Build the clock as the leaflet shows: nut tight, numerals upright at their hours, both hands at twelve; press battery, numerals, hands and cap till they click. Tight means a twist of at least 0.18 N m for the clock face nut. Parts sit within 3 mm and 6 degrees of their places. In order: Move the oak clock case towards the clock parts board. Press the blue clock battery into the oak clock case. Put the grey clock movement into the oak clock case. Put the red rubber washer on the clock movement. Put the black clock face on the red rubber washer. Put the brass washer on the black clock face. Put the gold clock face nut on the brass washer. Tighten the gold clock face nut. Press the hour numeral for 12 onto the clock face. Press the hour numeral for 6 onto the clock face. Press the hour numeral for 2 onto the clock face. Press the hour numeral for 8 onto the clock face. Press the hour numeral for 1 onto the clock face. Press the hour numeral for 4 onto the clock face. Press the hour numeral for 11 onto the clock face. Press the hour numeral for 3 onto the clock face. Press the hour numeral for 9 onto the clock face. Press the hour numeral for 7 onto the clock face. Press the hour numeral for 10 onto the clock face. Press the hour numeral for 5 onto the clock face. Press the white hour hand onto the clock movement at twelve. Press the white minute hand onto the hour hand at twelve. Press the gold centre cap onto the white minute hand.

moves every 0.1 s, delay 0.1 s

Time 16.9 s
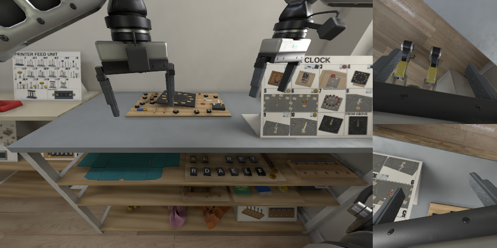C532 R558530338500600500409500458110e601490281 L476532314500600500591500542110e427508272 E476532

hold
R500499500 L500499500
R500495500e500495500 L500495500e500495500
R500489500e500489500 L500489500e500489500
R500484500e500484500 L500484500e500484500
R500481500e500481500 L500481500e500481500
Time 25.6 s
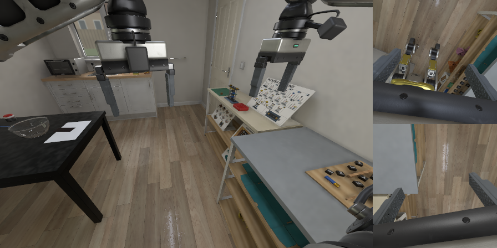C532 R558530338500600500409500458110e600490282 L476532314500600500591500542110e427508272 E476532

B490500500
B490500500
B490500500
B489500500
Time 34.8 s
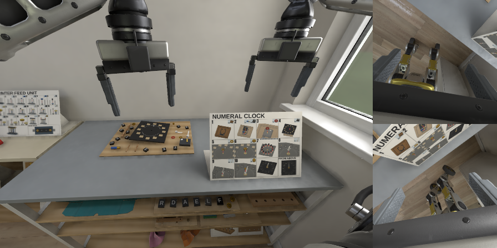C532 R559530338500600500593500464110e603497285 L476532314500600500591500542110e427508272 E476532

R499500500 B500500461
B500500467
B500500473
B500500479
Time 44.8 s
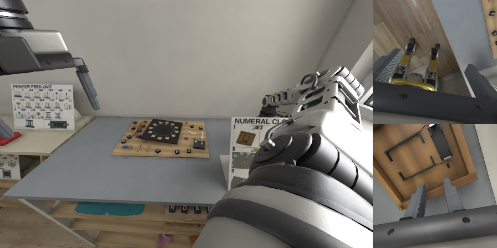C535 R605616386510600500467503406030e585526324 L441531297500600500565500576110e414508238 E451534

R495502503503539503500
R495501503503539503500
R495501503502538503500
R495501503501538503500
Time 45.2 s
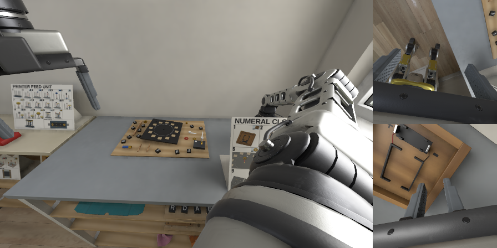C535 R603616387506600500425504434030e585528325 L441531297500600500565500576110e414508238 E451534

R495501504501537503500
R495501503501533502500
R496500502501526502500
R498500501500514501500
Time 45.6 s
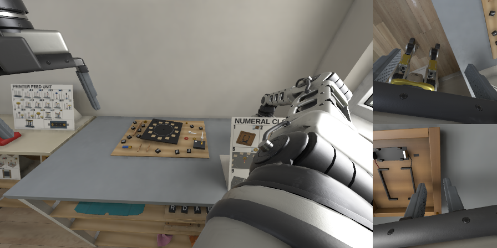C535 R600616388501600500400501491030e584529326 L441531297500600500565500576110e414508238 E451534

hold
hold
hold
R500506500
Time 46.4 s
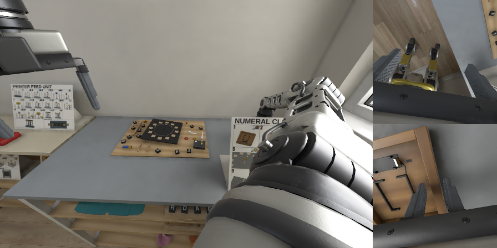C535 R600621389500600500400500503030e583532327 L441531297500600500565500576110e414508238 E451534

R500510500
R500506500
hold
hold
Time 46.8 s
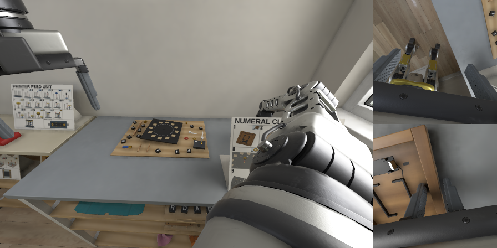C535 R600624389500600500400500503030e582535328 L441531297500600500565500576110e415508238 E451534

R500499500500500500470
R500500500
hold
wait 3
R500494500
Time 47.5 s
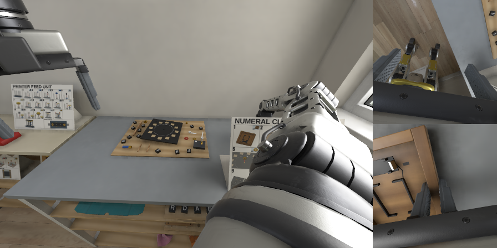C535 R600624389500600500400500503016e582535328 L441531297500600500565500576110e415508238 E451534

R500488500
R501483500
R501483500
R501489500
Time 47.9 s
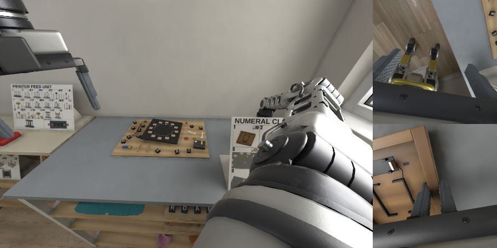C535 R599620388499600500400499503016e583532327 L441531297500600500565500576110e414508238 E451534

hold
hold
R500490500500500498500
R499481501
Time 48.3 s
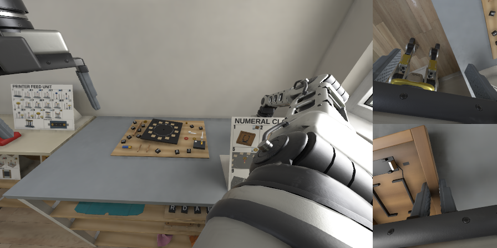C535 R600618389499600500400499503016e583531326 L441531297500600500565500576110e414508238 E451534

R498472501
R495468501
R491467502
R485470502
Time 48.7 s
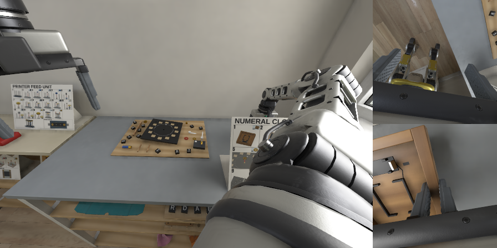C535 R598608389500600500400500503016e585524324 L441531297500600500565500576110e414508238 E451534

R477475503
R472480503
R475487503
R482493502
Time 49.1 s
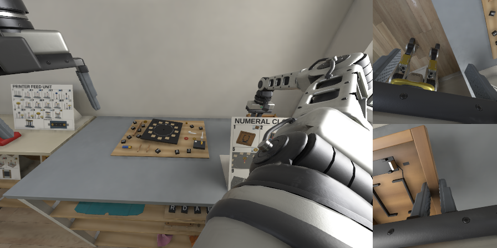C535 R591598390500600500400500503016e585519322 L441531297500600500565500576110e414508238 E451534

R490497501
hold
hold
hold
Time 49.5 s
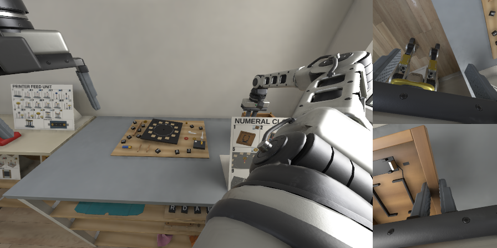C535 R584595391500600500400500503016e585518322 L441531297500600500565500576110e414508238 E451534

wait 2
B500500506
B500500517
B500500530
R499498500 B500500541
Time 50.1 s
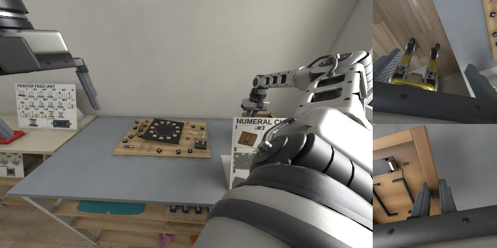C535 R584595391500600500400500503016e585518322 L441531297500600500565500576110e414508238 E451534

L499500499 B500500551
R499499500 L499500499 B500500560
B500500567
R499498500 L499500499 B500500571
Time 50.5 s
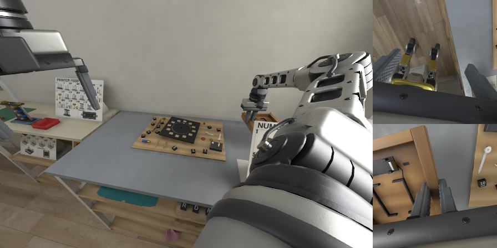C535 R584595391500600500400500503016e585518322 L441531297500600500565500576110e414508238 E451534

B500500574
B500500576
B500500575
B500500572
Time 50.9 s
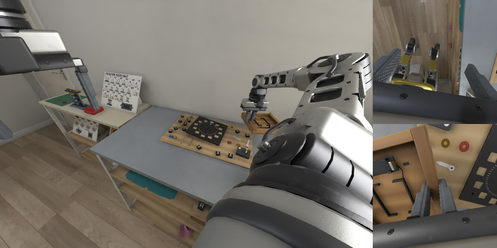C535 R583595391500600500400500503016e582519325 L441531296500600500565500576110e414508235 E451534

B500500567
B500500560
B500500551
B500500541
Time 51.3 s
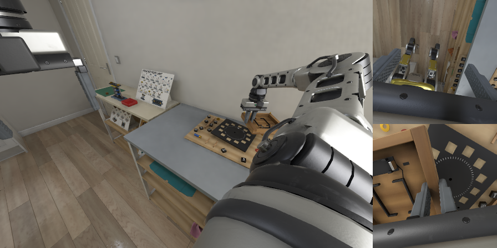C535 R583595391500600500400500503016e585519322 L441531297500600500565500576110e414508237 E451534

R501499499 B500500530
R502499499 B500500518
L501500500 B501500507
R502498499 B508500501
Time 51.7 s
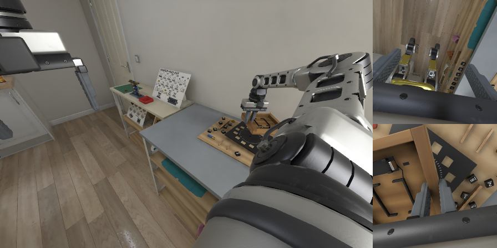C535 R584595391500600500400500503016e585518322 L441531297500600500565500576110e414508238 E451534

B520500500
B534500500
B545500500
L498501502 B554500500
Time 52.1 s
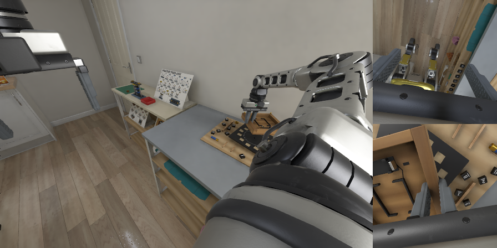C535 R584595391500600500400500503016e585518323 L441531297500600500565500576110e414508238 E451534

B559500500
B561500500
B560500500
B556500500
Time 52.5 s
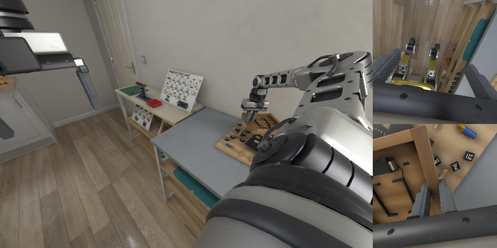C535 R584595391500600500400500503016e583518324 L441531297500600500565500576110e412508240 E451534

B549500500
B539500500
B527500500
R502498499 B514500500
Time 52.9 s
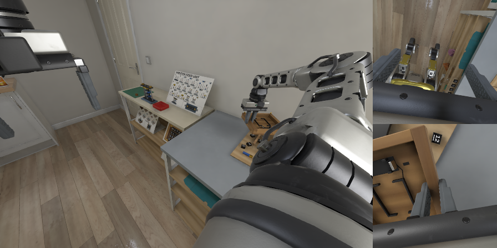C535 R584595391500600499400500503016e586518322 L441531297500600500565500576110e415508237 E451534

B504500496
B499500484
B499500468
R502499499 B500500453
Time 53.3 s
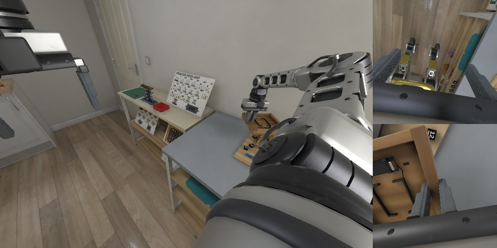C535 R584595391500600500400500503016e585518322 L441531297500600500565500576110e415508238 E451534

B501500442
R502498499 L501500500 B501500436
B501500434
B500500438
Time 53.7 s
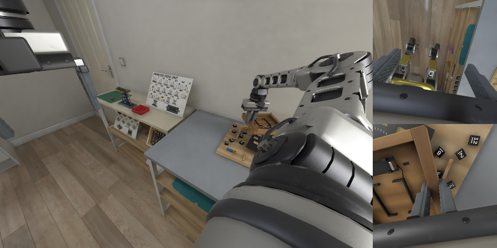C535 R584595390500600500400500503016e585518322 L442531297500600500565500576110e415508238 E451534

B500500447
R499498500 B500500460
B500500476
R498499500 L498500499
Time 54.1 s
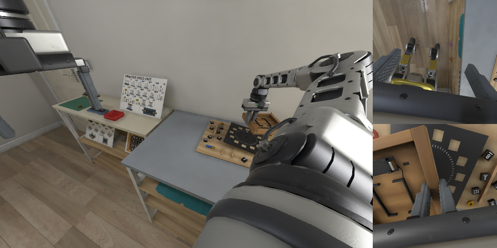C535 R584595390500600500400500503016e586518321 L442531297500600500565500576110e415508239 E451534

R498499500
hold
hold
hold
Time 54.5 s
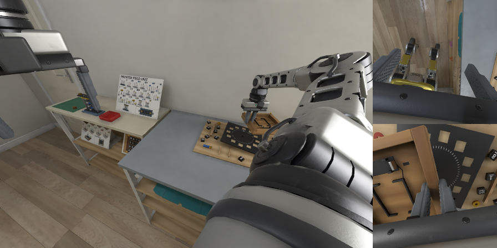C535 R584595391500600500400500503016e585518322 L441531297500600500565500576110e415508238 E451534

R492499496500501499500 L497500496
R482499491500502499500 L493500491e492496490
R471499485500503499500 L488500484e487489481
R463499481500504499500 L485499477e483487473
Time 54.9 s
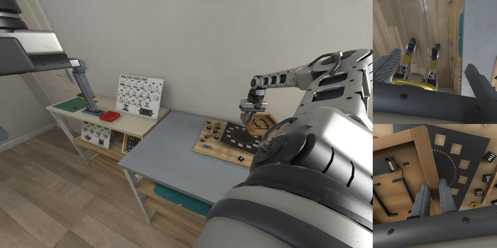C535 R580596389500600500400500504016e585516321 L440531295500600500565500576110e413507236 E451534

R456499478500505499500 L480499470e480484464
R453500476500505499500 L476500465e480482457
R452500476500505500500 L473500461e482482451
R453500476500505500500 L471500458e485484448
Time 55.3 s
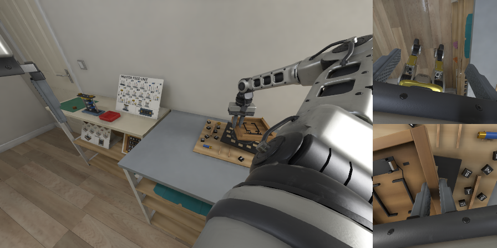C535 R562596380501600500401501512016e585510319 L432531283500600500565500576110e405500220 E451534

R453500476500505499500 L469499455e485493448
R453501476500505499500 L468499453e488497447
R452501476499505500500 L467500453e491502448
R452501476499505500500 L468499453e492509452
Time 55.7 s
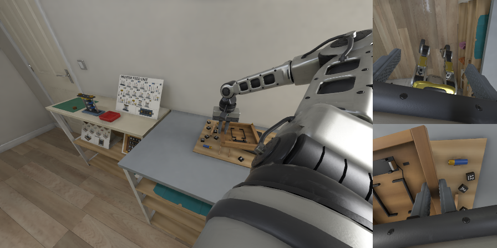C535 R541597369501600500402501519016e583509321 L419531263500600500565500576110e398497197 E451534

R453501476500505499500 L469500455e496509454
R454501477500505499500 L471500458e500507457
R463500482500504500500 L478500468e501507469
R474500487500503501500 L485500479
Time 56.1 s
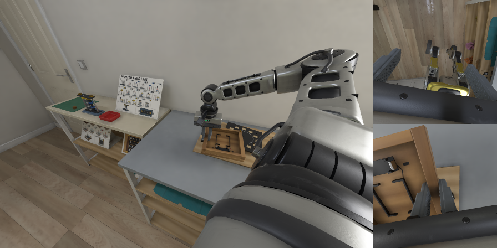C535 R520598359502600500404501527016e580520328 L405531243500600500565499576110e396500176 E451534

R479500490499503500500e497563505 L489499484e502503485
R479500489499503499500e490572504 L489499484e504500484
R471499486500503500500e477565505 L487500481e504503483
R465501482500504499500e468551507 L484500478e503507482
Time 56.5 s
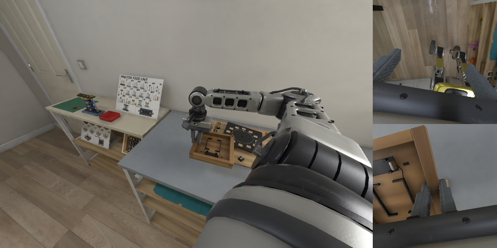C535 R509598353501600500405501531016e577545331 L399531235500600500565500576110e397502167 E451534

R466500484500503499500e469530509 L486500480
R475499488500502500500e480512507 L491500487
R488499493e490501505 L496500493
Re497500502
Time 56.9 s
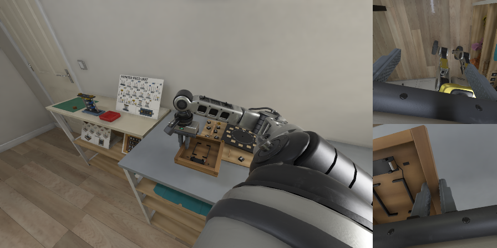C535 R496599347500600500407500536016e565559334 L394531227500600500565500576110e398505161 E451534

hold
hold
hold
R500502500 L500503500
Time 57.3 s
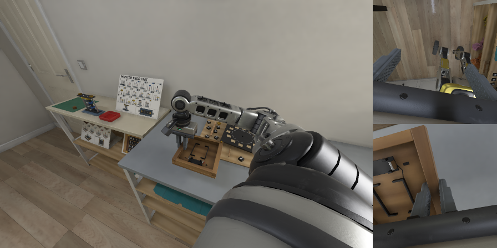C535 R495598346500600500407500536016e564559334 L393531226500600500565500576110e398505160 E451534

R500508500e499509500 L500510500e500510500
R500517500e499518500 L500518500e500518500
R501523500e500522500 L500524500e500523499
R501523500e500522500 L500524500e500523499
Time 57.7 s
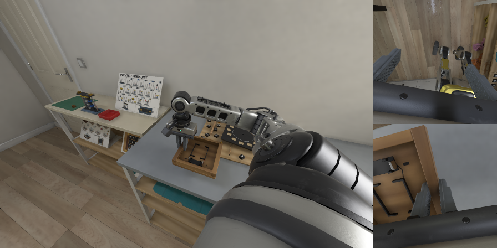C535 R495600347500600500407500536016e564558334 L393532227500600500565500576110e398504160 E451534

R501522499e499522500 L500523499e500523499
R500519499e499522500 L500521499e500521500
R500518499e498521500 L500520500e500520500
R500517500e499520500 L500518500e500519501
